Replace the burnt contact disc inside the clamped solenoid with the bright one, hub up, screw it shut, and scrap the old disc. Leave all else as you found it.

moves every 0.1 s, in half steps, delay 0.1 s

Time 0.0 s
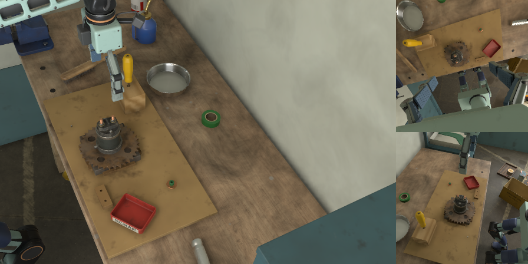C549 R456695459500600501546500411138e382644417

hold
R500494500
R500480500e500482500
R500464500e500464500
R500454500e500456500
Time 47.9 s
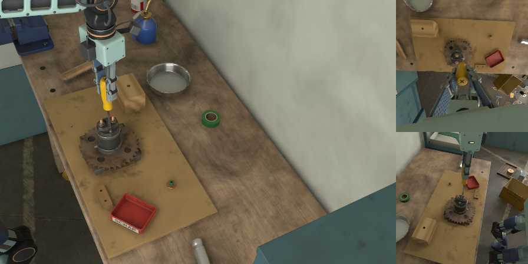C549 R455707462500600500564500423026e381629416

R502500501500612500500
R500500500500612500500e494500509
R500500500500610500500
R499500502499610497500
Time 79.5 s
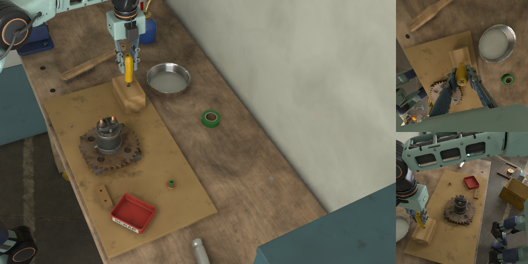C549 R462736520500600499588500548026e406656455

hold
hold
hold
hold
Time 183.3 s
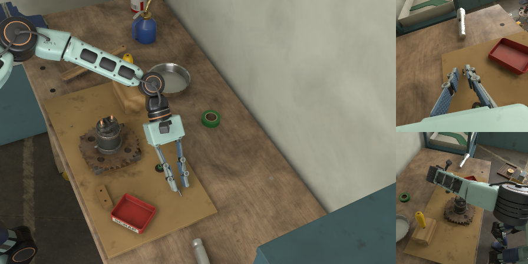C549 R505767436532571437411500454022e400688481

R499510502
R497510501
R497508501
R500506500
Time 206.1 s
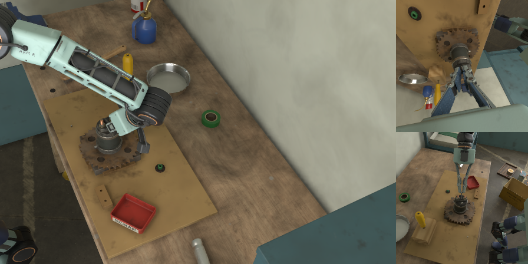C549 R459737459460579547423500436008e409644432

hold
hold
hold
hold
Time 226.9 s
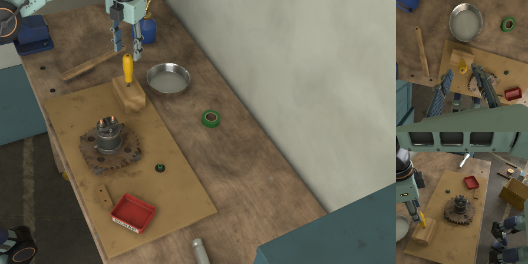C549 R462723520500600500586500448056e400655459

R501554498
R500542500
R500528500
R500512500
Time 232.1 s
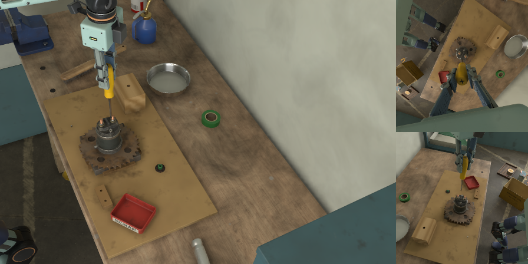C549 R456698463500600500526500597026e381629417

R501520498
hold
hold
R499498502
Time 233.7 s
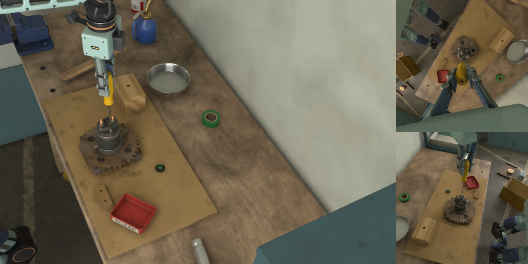C549 R456702462500600500521500598026e381629417

hold
hold
hold
R498510499
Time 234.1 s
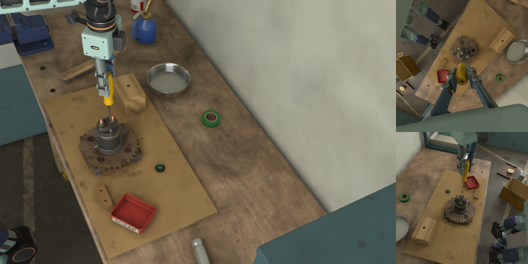C549 R456702462500600500521500598026e381629417

R499518497
R499518497
R500516500
R500518500
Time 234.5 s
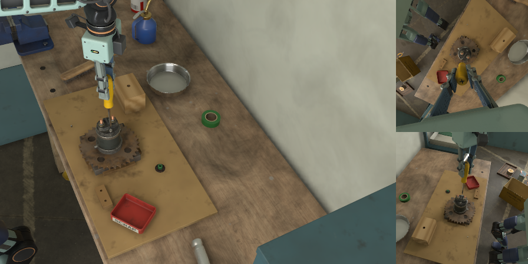C549 R455705462500600500521500598026e381629417

R500520500498506499500
R500512500498542499500
R500508500500584500500
R500508500500604500500
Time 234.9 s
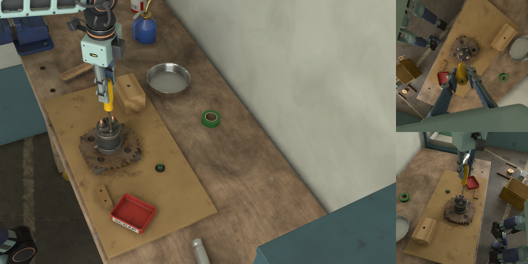C549 R455707462501600500533500594026e381629417

R499508502500606500500
R501508503497606501500
R501508503499606502500
R502508501500606500500
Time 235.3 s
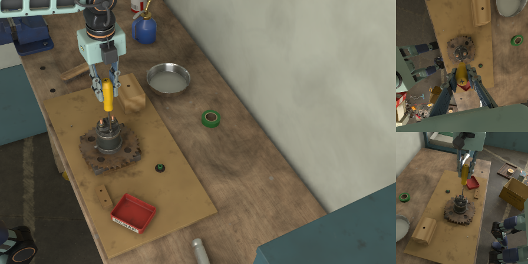C549 R455707462501600500590500544026e381629418

R500508500500606500500
R500508500500606500500
R502508501500608500500
R502508501500606500500
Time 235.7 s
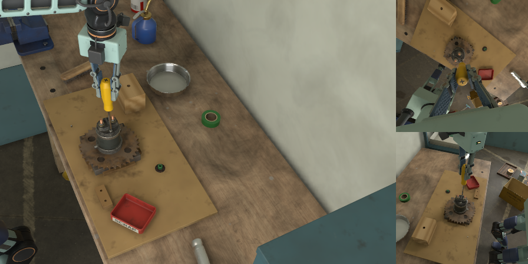C549 R456707462500600500594500467026e381629418

R502508501500606500500
R500508500500608500500
R500508500500608500500
R500508500500606500500
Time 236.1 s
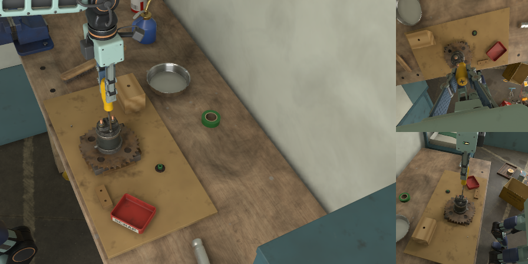C549 R456707462500600500543500410026e381629419

R502508501500606500500e496502511
R500508500500608500500
R499508502500608500500
R500508500501606498500
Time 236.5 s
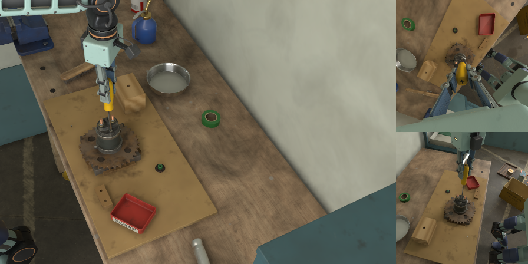C549 R456708462500600500466500406026e380629421

R500508500501606498500
R500508500500606500500
R502508501500606500500
R500508500500606500500
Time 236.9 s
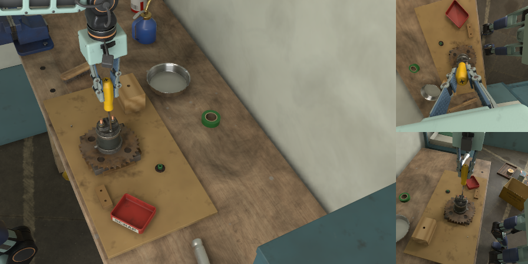C549 R456708462500600500409500458026e379629421

R500508500501596498500
R500500500501546498500
R502492501500488500500
R502490501500438500500
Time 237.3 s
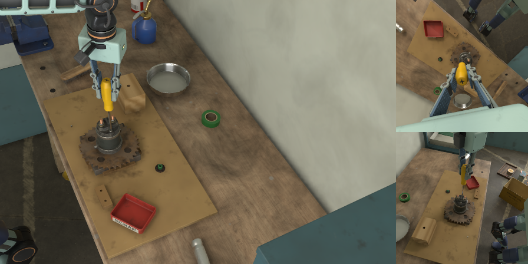C549 R456708462500600500401500517026e379629421

R500494500500406500500
R499498502500392500500
R502500501499388502500
R502500501499390502500
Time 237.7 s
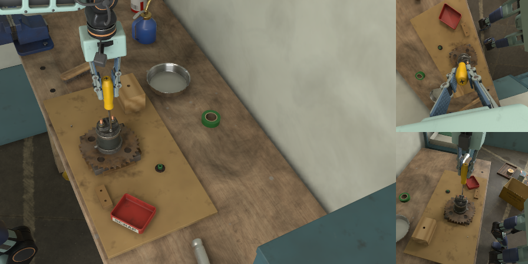C549 R456706462500600500410501456026e379629420

R499500502501390503500
R499498502502390501500
R500498500502388501500
R500500500500390500500
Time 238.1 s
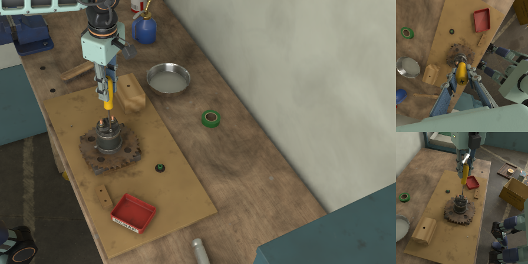C549 R456706462500600500472500404026e380629420

R499500502500390500500
R497500501500390500500
R498500499499388502500
R498500499499388502500
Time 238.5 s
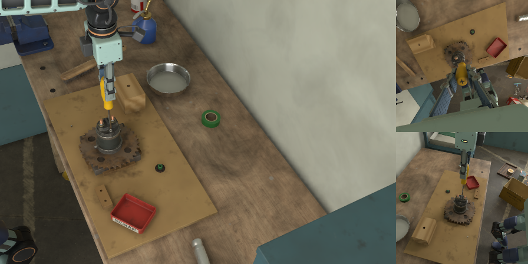C549 R456706462500600500552500415026e380629419

R500500500502390501500
R498500499502390501500
R498500499500390500500
R500500500500388500500
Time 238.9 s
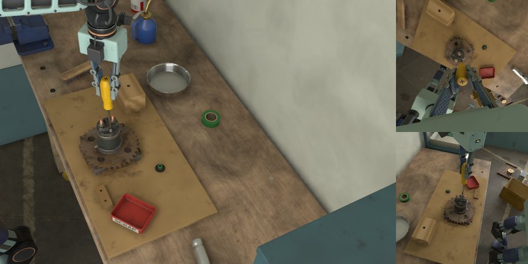C549 R456706462500600500598500481026e381629418

R500500500500388500500e497500503
R499500497500388500500
R498500499500388500500
R501498498500388500500
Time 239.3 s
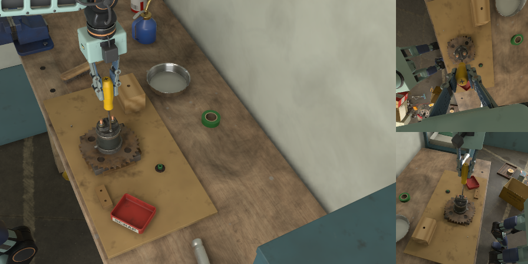C549 R455706462500600500580500560026e380629418

R501500498499396502500
R500500500499434502500
R500500500500476500500
hold
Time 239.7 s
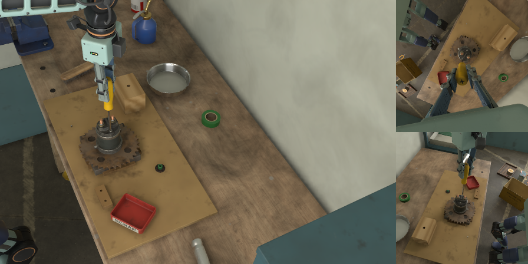C549 R455706462500600499523501597026e381629417

hold
hold
hold
hold
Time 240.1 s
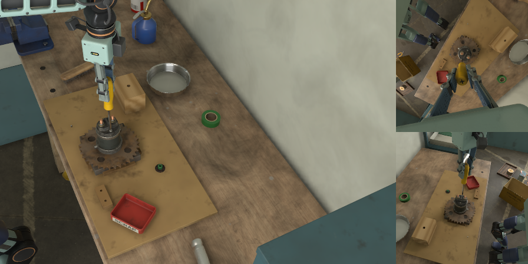C549 R455706462501600500521500598026e381629417

hold
hold
hold
hold
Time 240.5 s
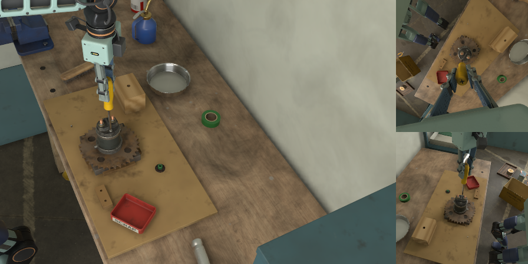C549 R455706462500600500521500598026e381629417

hold
hold
hold
hold
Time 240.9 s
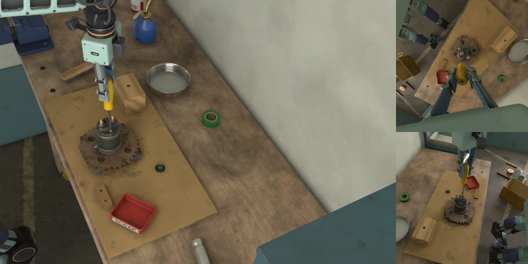C549 R455706462500600499521500598026e381629417

hold
hold
R499502502
R499510502
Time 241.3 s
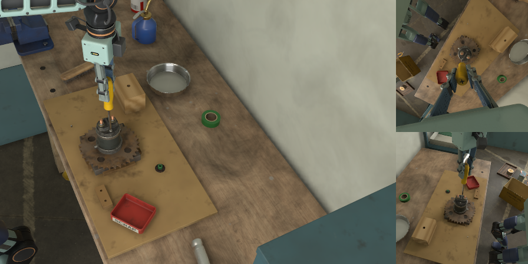C549 R455706462500600500521500598026e381629417

R500516500500506500500
R500510500500542500500
R500508500500584500500
R500508500500602500500
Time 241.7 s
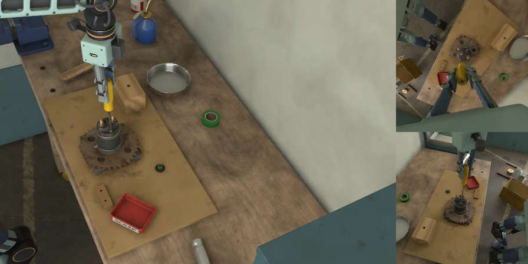C549 R455708462501600500533500594026e381629417

R500508500500606500500
R500508500499606502500
R501508503499606502500
R499508502499606502500
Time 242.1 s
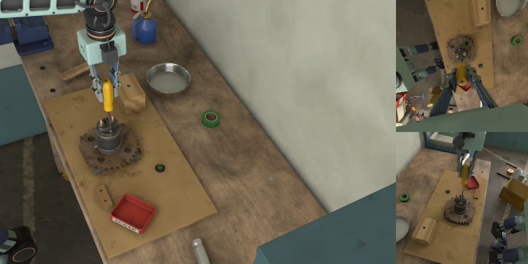C549 R455708462501600500590499544026e381629418

R499508502500608500500
R500508500500608500500
R500508500499606502500
R500508500499606502500
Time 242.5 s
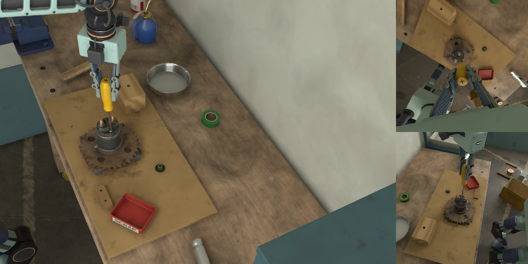C549 R456708462501600500594499467026e380629418

R499508502500608500500
R499508502500606500500
R500508500500606500500
R500508500502606501500
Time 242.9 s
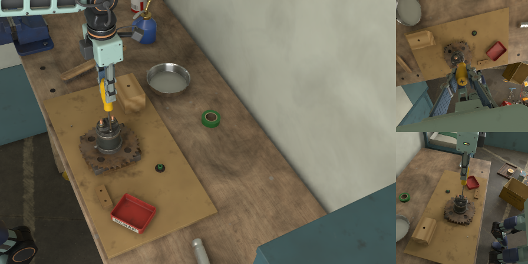C549 R456708462501600500543499410026e380629419

R500508500502608501500
R499508502500608500500
R499510502500606500500
R499510502500606500500e494500510
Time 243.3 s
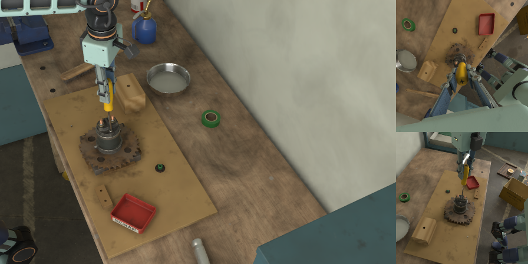C549 R456708462500600500466500406026e380629420

R500510500502606501500
R499510502500606500500
R499508502500606500500
R499508502501608498500
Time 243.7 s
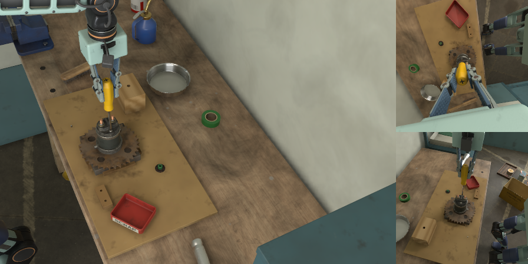C549 R456708462500600500409500458026e379629421

R500508500501596498500
R502500501500548500500
R502492501502488501500
R501490503500436500500
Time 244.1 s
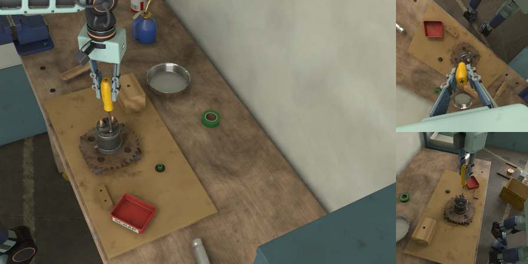C549 R456708462500600500402500517026e379629422

R498492499500406500500
R500498500500392500500
R502500501502390501500
R500500500501388503500
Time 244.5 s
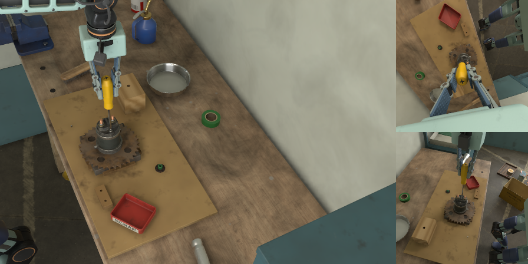C549 R456706462500600500410500457026e379629421

R499500502499388502500
R499500502500388500500
R500500500500388500500
R500500500500390500500
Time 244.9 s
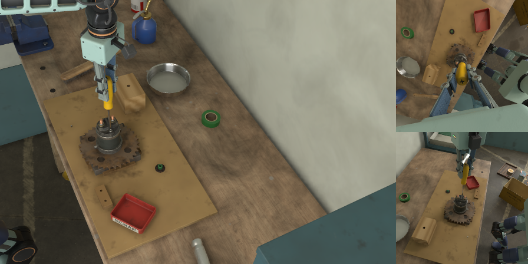C549 R456706462500600500472500404026e380629420

R499500502501390503500
R498500499499390502500
R501500498500390500500
R500500500502390501500
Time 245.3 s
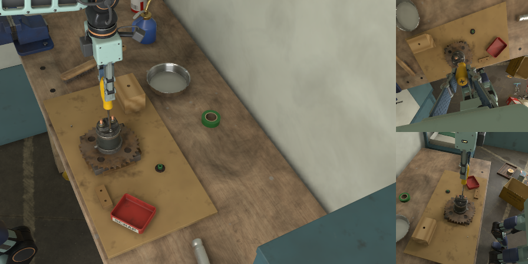C549 R456706462500600500552500415026e380629419

R500500500502390501500
R498500499500390500500
R498500499500388500500
R500500500500390500500
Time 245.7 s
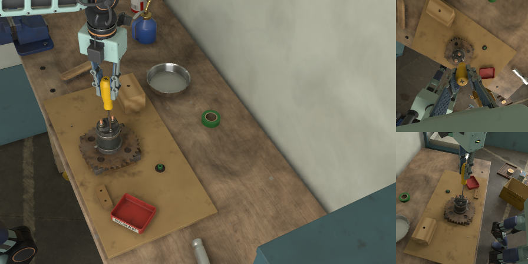C549 R456706462500600500598500482026e381629418

R501500498500390500500
R500498500499388502500
R500498500499388502500e499500504
R501500498500390500500
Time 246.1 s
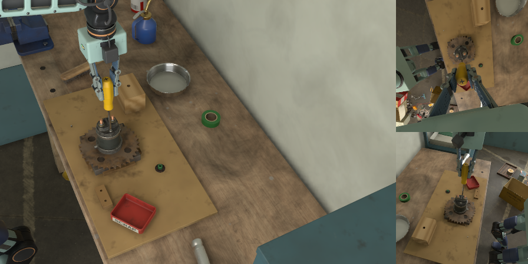C549 R455706462500600500579500561026e381629417

R498500499502396501500
R501500498502436501500
R500500500500476500500
hold
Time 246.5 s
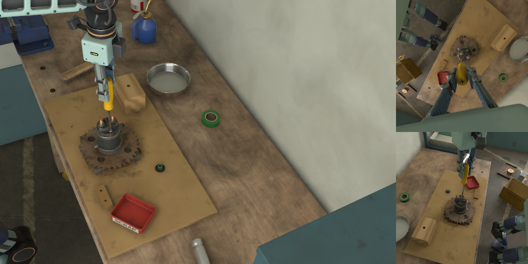C549 R456706462500600500523500597026e381629417

hold
hold
hold
hold
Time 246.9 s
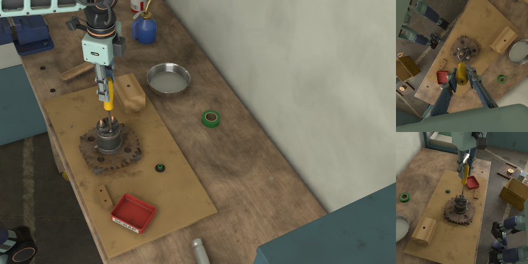C549 R455706462500600500521500598026e381629417

hold
hold
hold
hold
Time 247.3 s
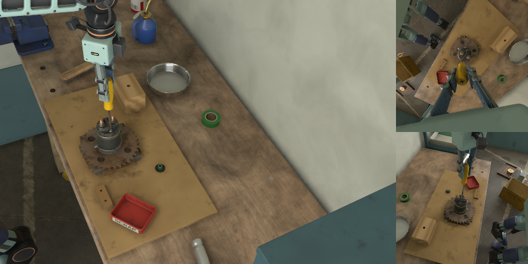C549 R455706462500600500521500598026e381629417

hold
hold
hold
hold
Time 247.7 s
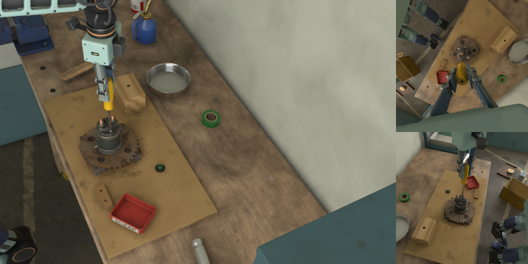C549 R455706462500600500521500598026e381629417

hold
hold
R502510501
R502518501500506500500
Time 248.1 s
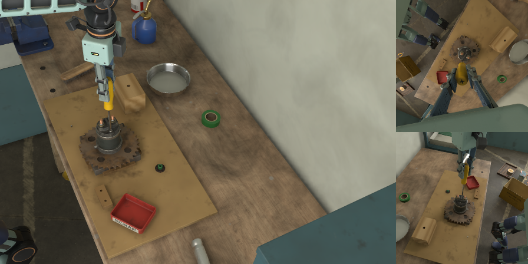C549 R455706462500600500521500598026e381629417

R500514500500542500500
R500510500500584500500
R499510502500602500500
R499510502497606501500
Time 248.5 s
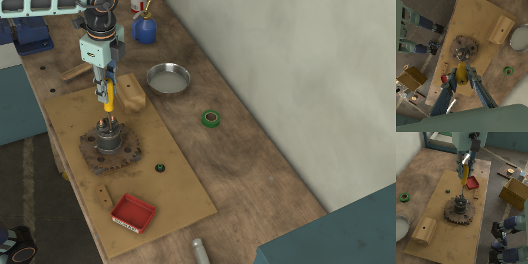C549 R456708462501600500550499587026e381629417

R499508502500606500500
R500508500500608500500
R499508502500606500500
R501508503499606502500
